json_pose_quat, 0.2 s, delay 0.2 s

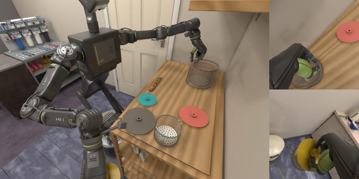R 569 -444 123, 3 -1 -100, 76 -65 3, 15, tips 16 26 107, 17 67 108, 7 45 62, -10 43 56, -22 42 51. L 564 361 260, -17 0 -99, -99 0 17, 3, tips 15 -33 124, 16 -60 126, 7 -43 74, -10 -40 66, -21 -39 60. Base. Camera 751 -480 635, -51 59 -62, 77 63 -3
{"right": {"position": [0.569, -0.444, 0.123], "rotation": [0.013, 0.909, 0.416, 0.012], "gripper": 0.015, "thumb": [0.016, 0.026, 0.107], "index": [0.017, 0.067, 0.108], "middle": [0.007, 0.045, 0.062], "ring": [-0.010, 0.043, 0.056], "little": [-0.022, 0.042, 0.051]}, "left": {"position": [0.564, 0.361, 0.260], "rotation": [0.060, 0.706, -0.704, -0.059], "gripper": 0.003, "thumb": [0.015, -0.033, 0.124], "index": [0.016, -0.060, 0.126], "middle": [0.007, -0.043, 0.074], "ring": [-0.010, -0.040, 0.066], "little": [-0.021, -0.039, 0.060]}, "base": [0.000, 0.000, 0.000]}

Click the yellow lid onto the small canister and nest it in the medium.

{"right": {"position": [0.585, -0.360, 0.152], "rotation": [0.012, 0.909, 0.416, 0.012], "gripper": 0.000, "thumb": [0.018, 0.038, 0.102], "index": [0.020, 0.054, 0.102], "middle": [0.007, 0.045, 0.063], "little": [-0.021, 0.042, 0.051]}, "left": {"rotation": [0.060, 0.706, -0.704, -0.058], "gripper": 0.004, "middle": [0.006, -0.043, 0.074]}}
